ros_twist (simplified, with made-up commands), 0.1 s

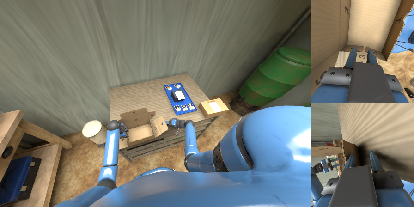R 494 -232 845, 53 71 -47, 0 -56 -83, 44. L 479 107 875, 12 -14 -98, -99 -3 -12, 33. Base. Head -17 52. Camera 98 -23 1691, 59 -18 -79, -29 -96 0

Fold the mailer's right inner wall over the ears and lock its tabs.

right_twist: {linear: {x: 0.000, y: 0.000, z: 0.000}, angular: {x: 0.00, y: 0.00, z: 0.00}}
right_gripper: {position: 0.044}
left_twist: {linear: {x: 0.000, y: 0.000, z: 0.000}, angular: {x: 0.00, y: 0.00, z: 0.00}}
left_gripper: {position: 0.034}
cmd_vel: {linear: {x: 0.000, y: 0.000}, angular: {z: 0.00}}
head: {pan: 0.00, tilt: 0.00}
